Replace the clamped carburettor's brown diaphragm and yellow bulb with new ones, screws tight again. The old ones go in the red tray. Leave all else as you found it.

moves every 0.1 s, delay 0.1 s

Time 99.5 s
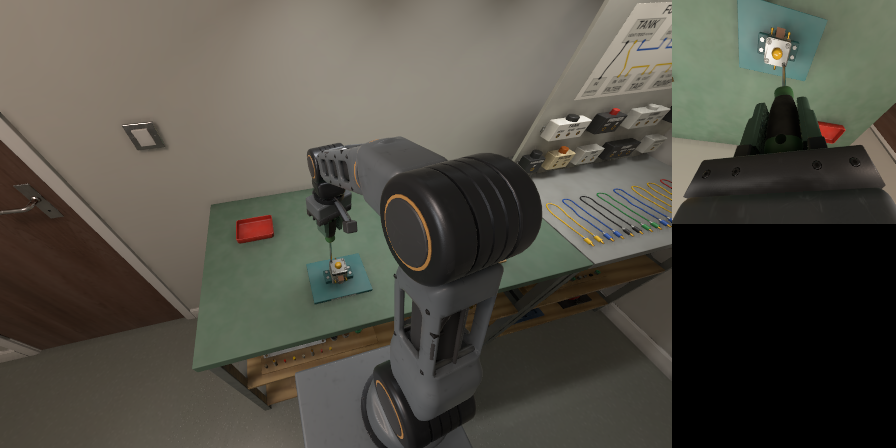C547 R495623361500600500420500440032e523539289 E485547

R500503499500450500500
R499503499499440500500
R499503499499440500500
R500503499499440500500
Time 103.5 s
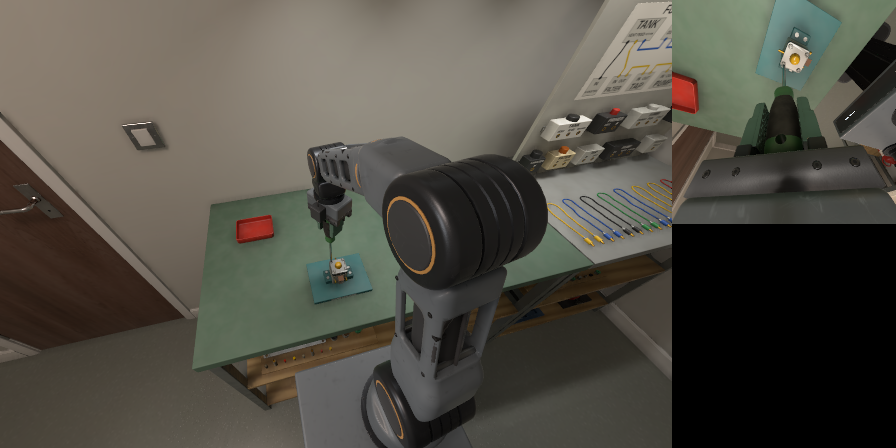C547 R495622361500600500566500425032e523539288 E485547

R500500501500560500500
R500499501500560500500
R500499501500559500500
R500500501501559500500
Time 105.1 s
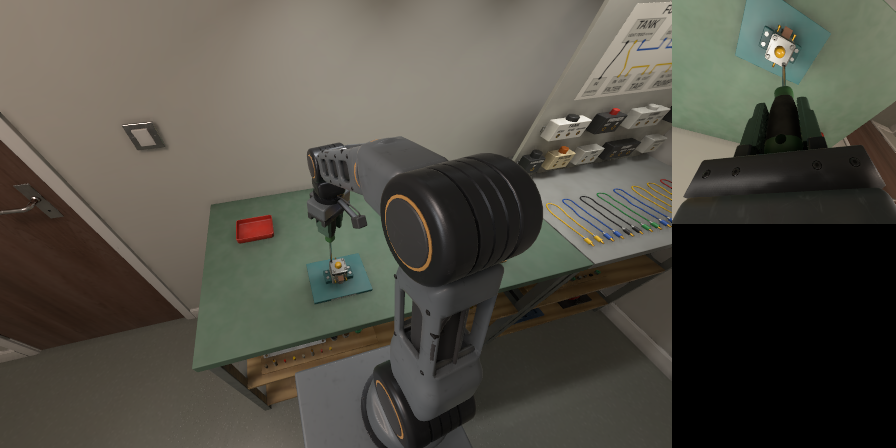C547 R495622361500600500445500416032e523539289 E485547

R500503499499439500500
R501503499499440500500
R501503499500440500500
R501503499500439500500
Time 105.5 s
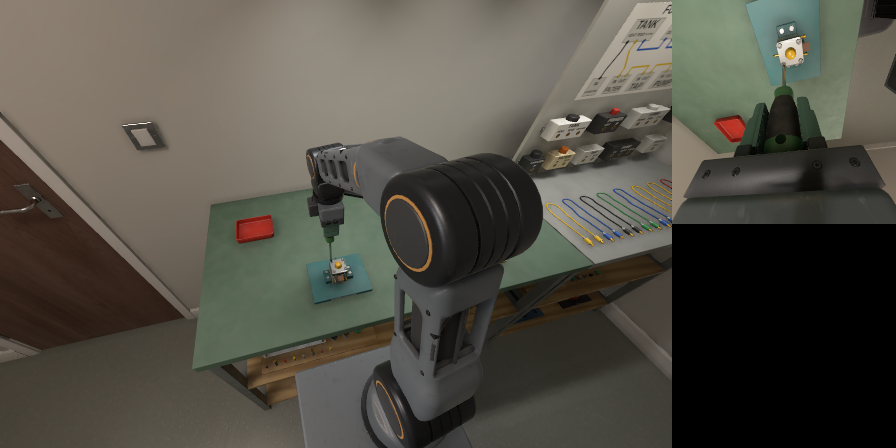C547 R495622361500600500530500405032e523539289 E485547

R501503499499439500500
R501503499499440500500
R501503499499440500500
R501503499500439500500
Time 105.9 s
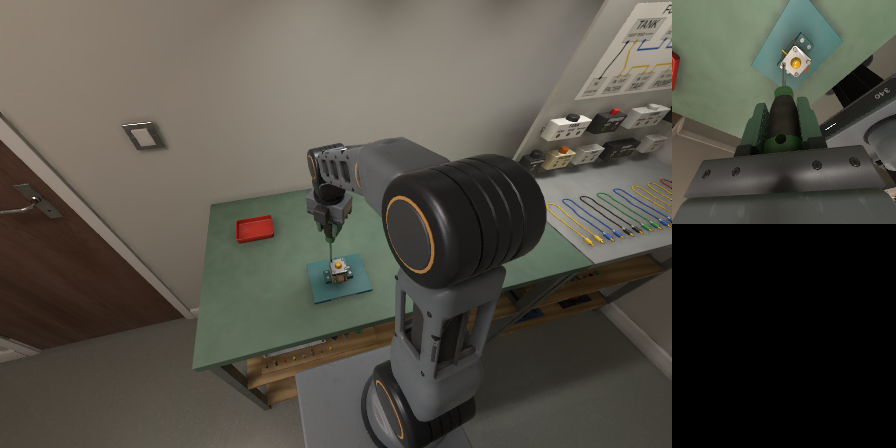C547 R495622361500600500593500463032e523539288 E485547

R501503500499439500500
R501503500499439500500
R501503500499439500500
R501503500500440500500
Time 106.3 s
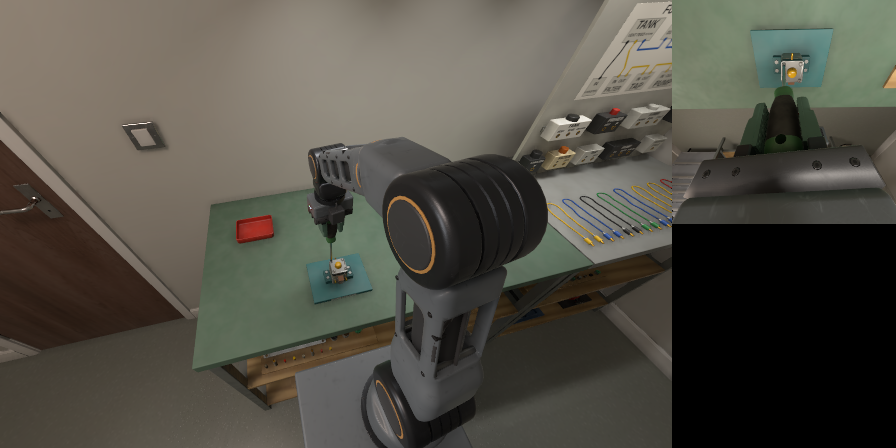C547 R496622361500600500587500549032e523539288 E485547

R500503500500440500500
R500503501499439500500
R500503501499439500500
R500503501500439500500
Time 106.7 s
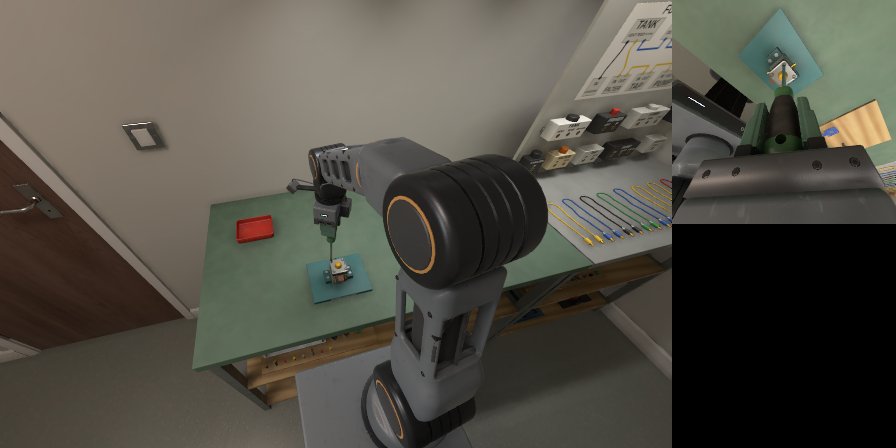C547 R496622361500600500517500599032e523539289 E485547

R500503500500439500500
R500502500500444500500
R500500500499464500500
R500498500500490500500
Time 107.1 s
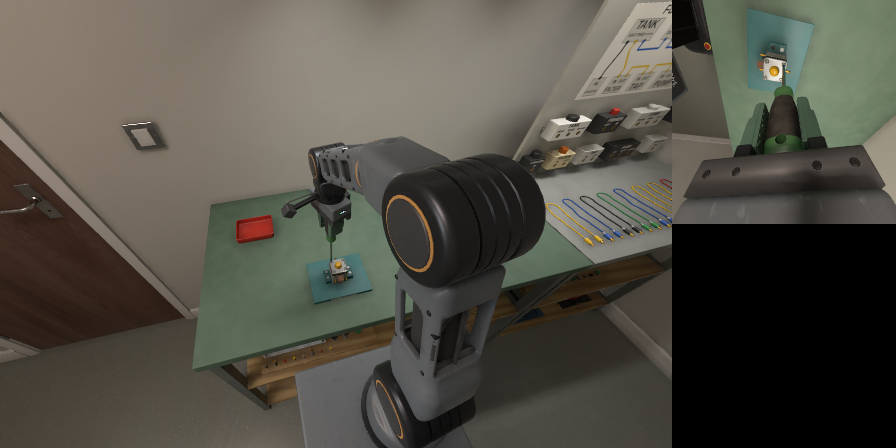C547 R496622361500600500436500577032e523539289 E485547

R500497500500522500500
R500498499500546500500
R501499499500557500500
R501500499500559500500
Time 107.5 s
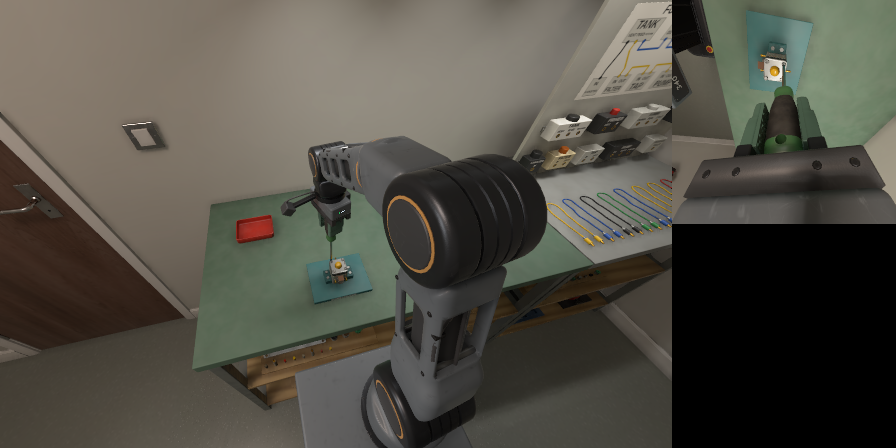C547 R496622361500600500455500589032e523539288 E485547

R500500499500560500500
R499500499499560500500
R499499499499559500500
R500499500500559499500
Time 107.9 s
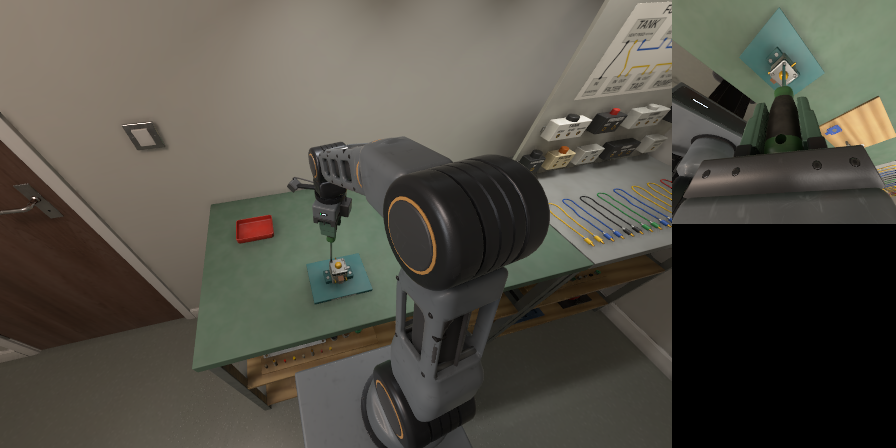C547 R496622361500600500541500591032e523539288 E485547

R500500500500559499500
R499500500500559500500
R499500500500560500500
R499500499500560500500
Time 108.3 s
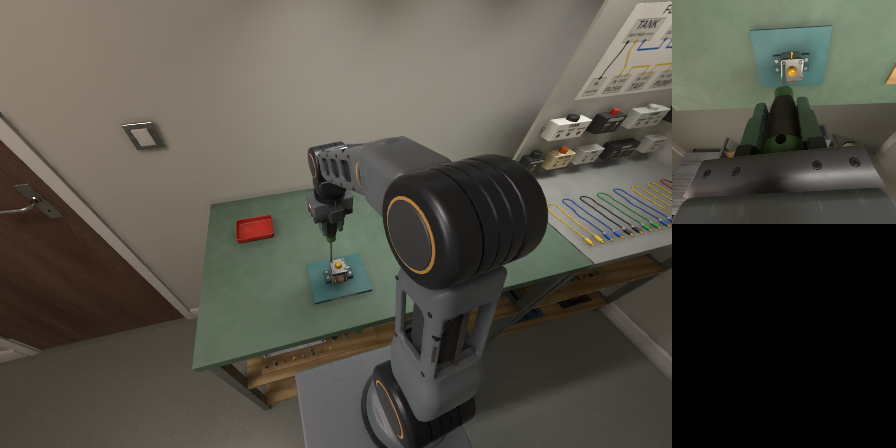C547 R496622361500600500597500526032e523539288 E485547

R499500500500559500500
R499500500500559499500
R500500500500559499500
R500500501500559500500
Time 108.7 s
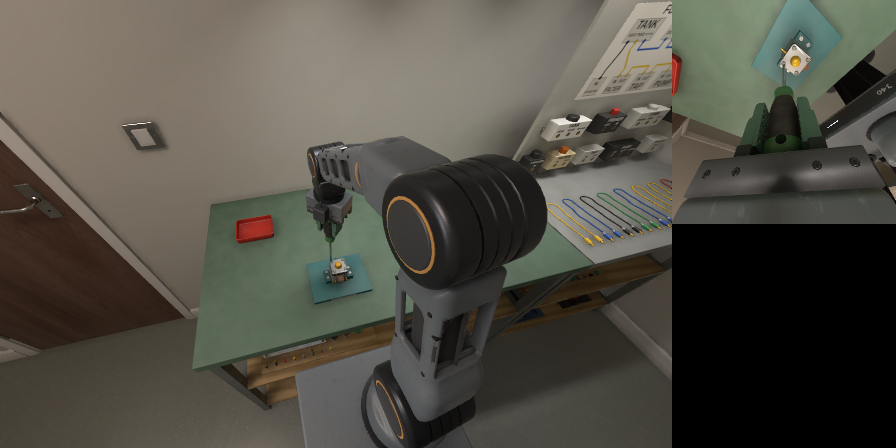C547 R495622361500600500581500441032e523539288 E485547

R500500501500560500500
R499500501500560500500
R499499501500559499500
R500499501500559499500
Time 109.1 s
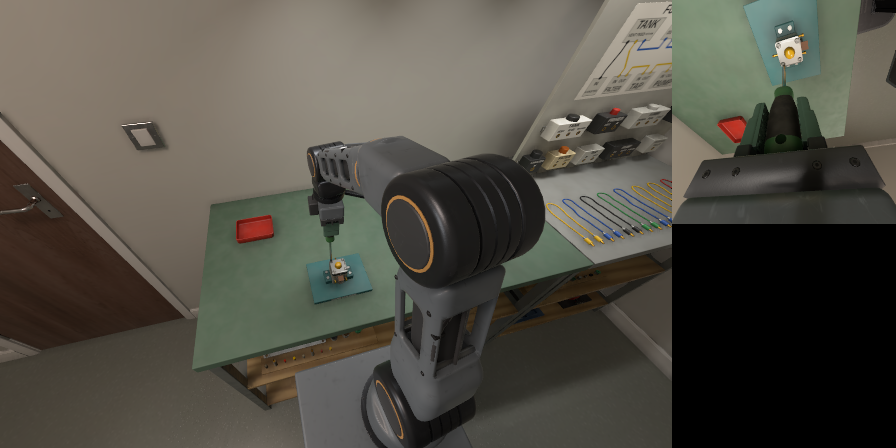C547 R495622361500600500505500400032e523539288 E485547

R501500501501560500500
R501501501501556500500
R501502500500535500500
R500504500
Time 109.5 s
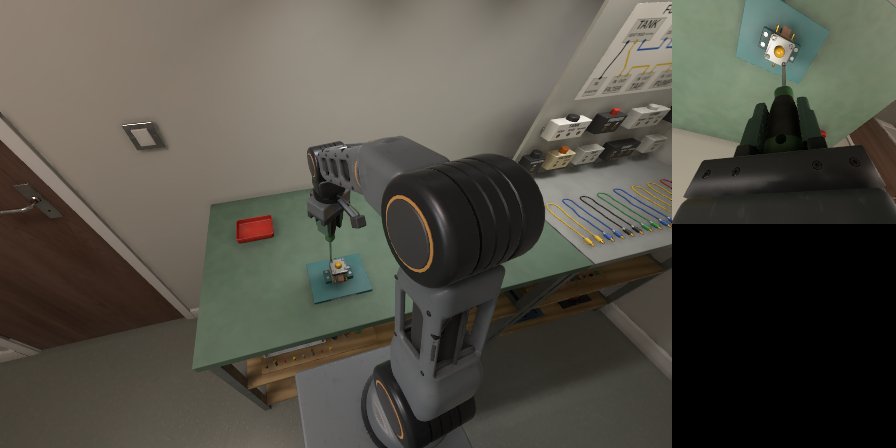C547 R495622361500600500427500432032e523539289 E485547

R500504499
R500504499500500500500
hold
hold
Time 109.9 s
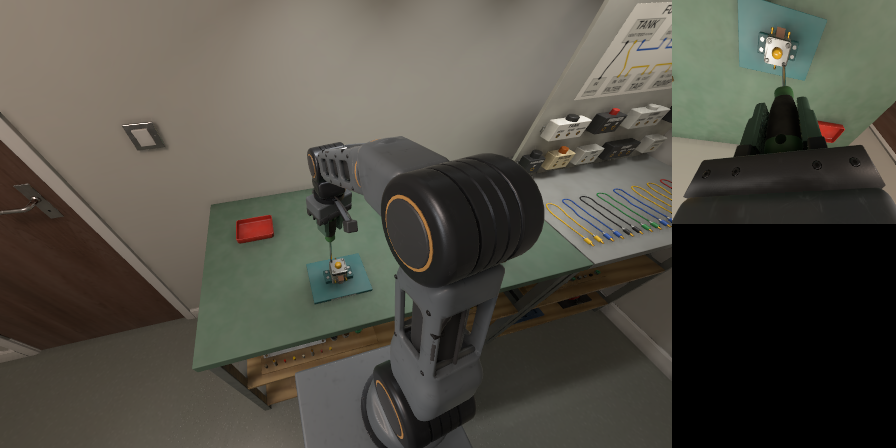C547 R495622361500600501420500440032e523539289 E485547

R499504500499475500500
R499504500499450500500
R499503499500440500500
R500503498500440500500
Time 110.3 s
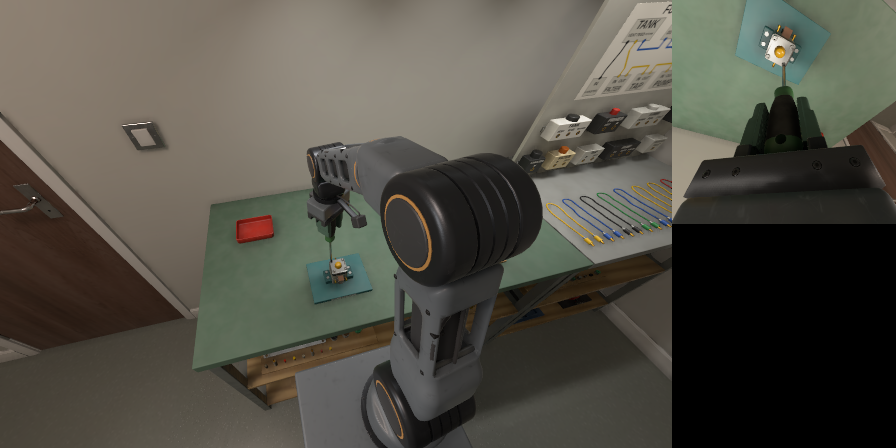C547 R495622361500600500445500416032e523539289 E485547

R500503499499440500500
R500503499499439500500
R501503499499439500500
R501503499499439500500
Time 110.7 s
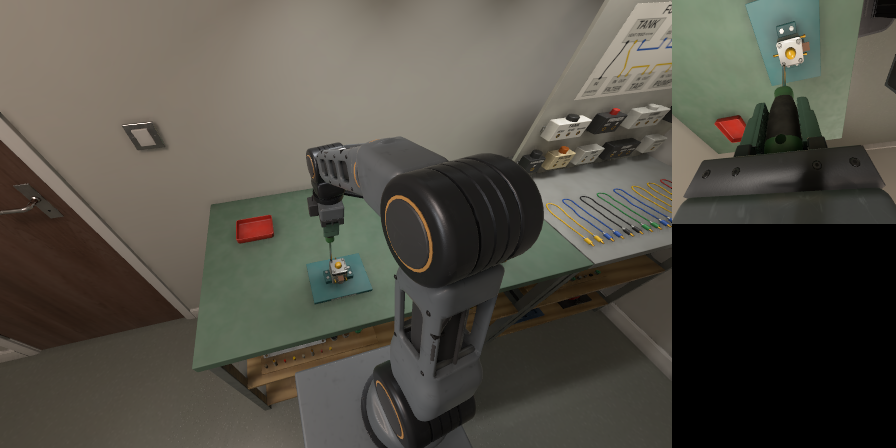C547 R495622361500600500530500405032e523539289 E485547

R501503499499440500500
R501503499499440500500
R501503499499439500500
R501503500499439500500
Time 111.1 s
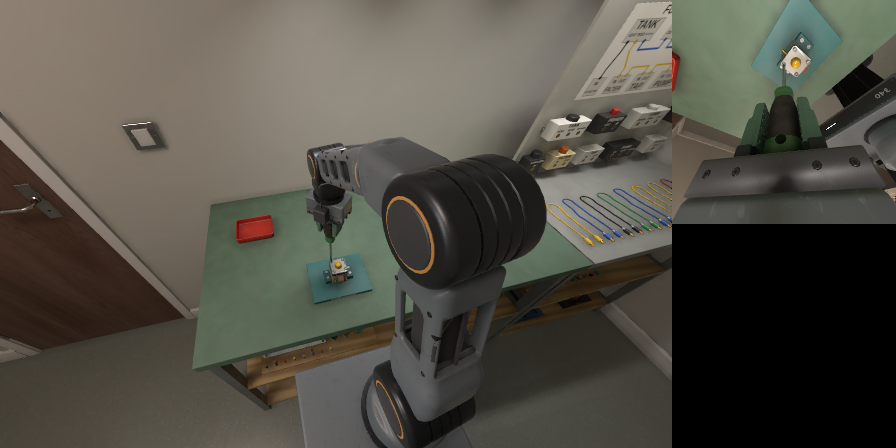C547 R495622361500600500593500463032e523539288 E485547

R501503500499439500500
R501503500500440500500
R501503500500440500500
R501503500499439500500
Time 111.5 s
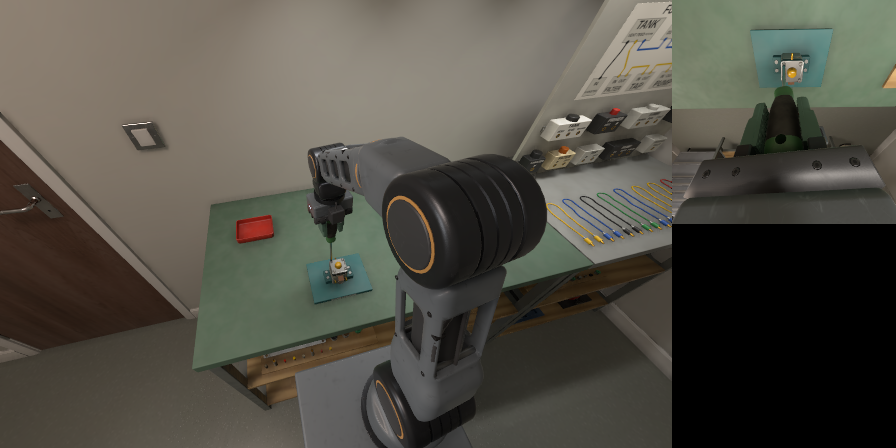C547 R496622361500600500587500549032e523539288 E485547

R501503501499439500500
R501503500500440500500
R500503500500440500500
R500503501500439500500
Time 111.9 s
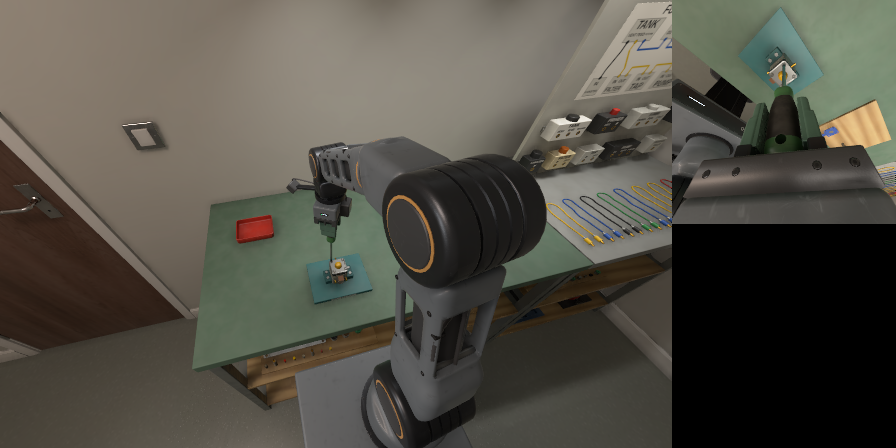C547 R496622361500600500517500599032e523539288 E485547

R500503501499439500500
R500502501500444500500
R500500500500464500500
R500497500500490500500
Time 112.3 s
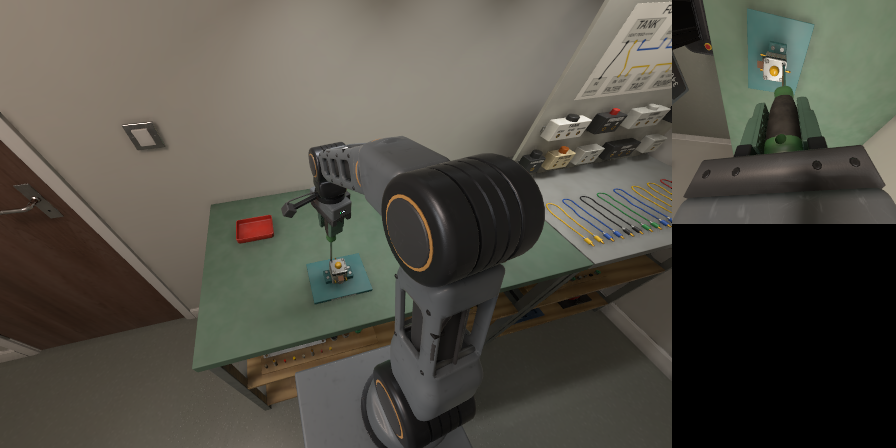C547 R496622361500600500436500577032e523539289 E485547

R500497500500522500500
R500498499500546500500
R500500499500557499500
R501500499500559499500
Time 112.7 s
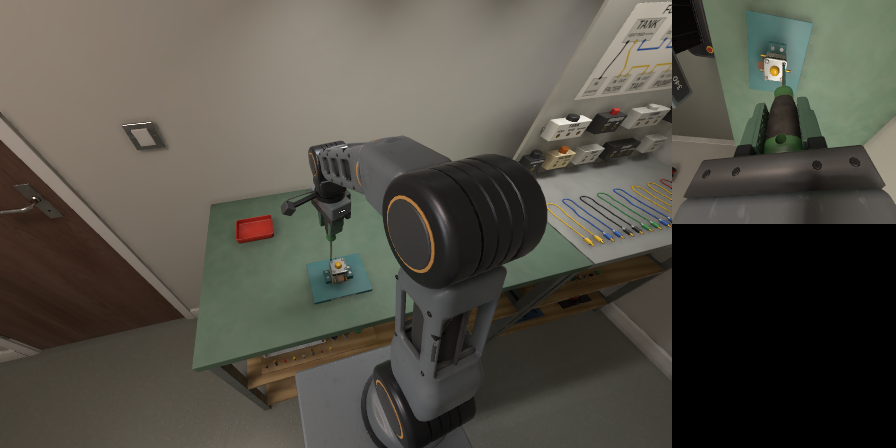C547 R496621361500600500455500590032e523539288 E485547

R500500499500559500500
R500499499500559500500
R500499499500560500500
R500500499500560500500
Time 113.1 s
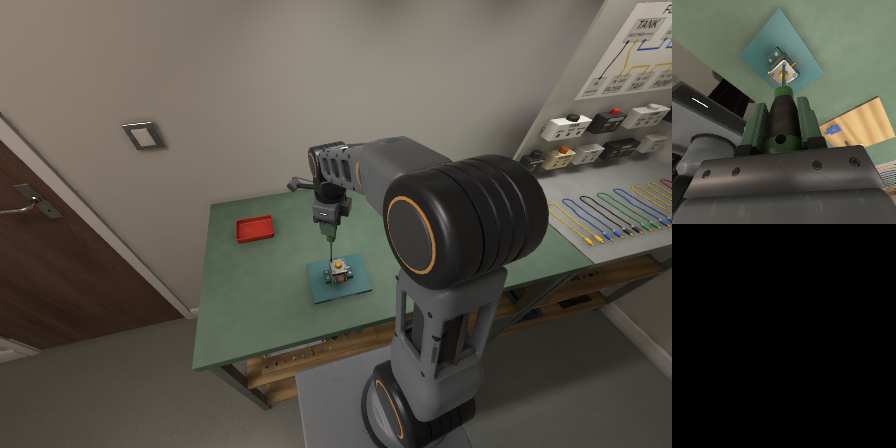C547 R496621361500600500541500591032e523539288 E485547

R499500499500559500500
R499500500500559500500
R499500500500559500500
R499500500500560500500
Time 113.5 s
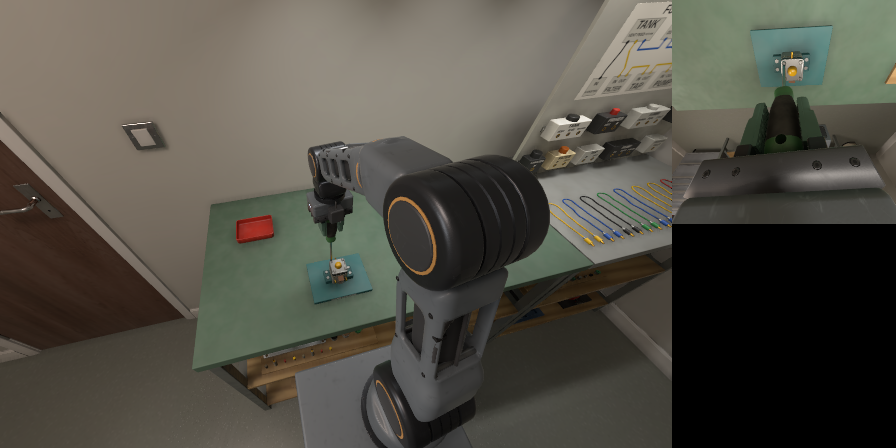C547 R496621360500600500597500526032e523539288 E485547

R499500500500560499500
R499499500500559499500
R499499501500559500500
R500500501501559500500
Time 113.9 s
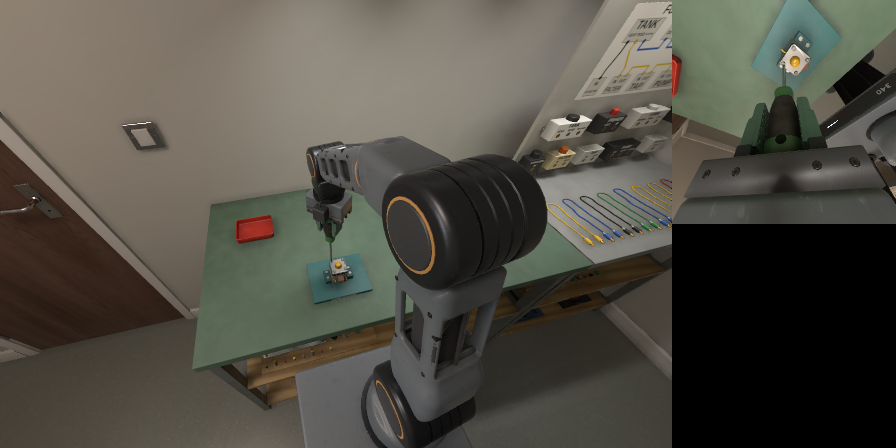C547 R495621360500600500581500441032e523539288 E485547

R500500501500560500500
R500500501500560500500
R500500501500559500500
R500500501500559499500
